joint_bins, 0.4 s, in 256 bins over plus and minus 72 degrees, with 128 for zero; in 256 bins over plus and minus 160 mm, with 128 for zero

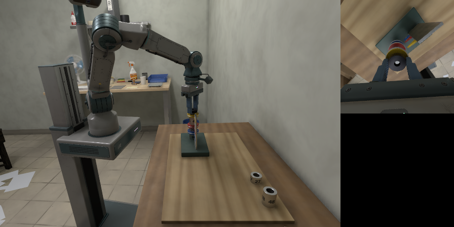R joints 49 40 77 109 137 -67 70, 509 47 1046, 0 0 -100, -44 -90 0, 38. Torso joints 543. Camera 624 -803 1328, -24 91 -33, 97 24 -5

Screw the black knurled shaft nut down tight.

119 115 110 128 144 137 194 65 129
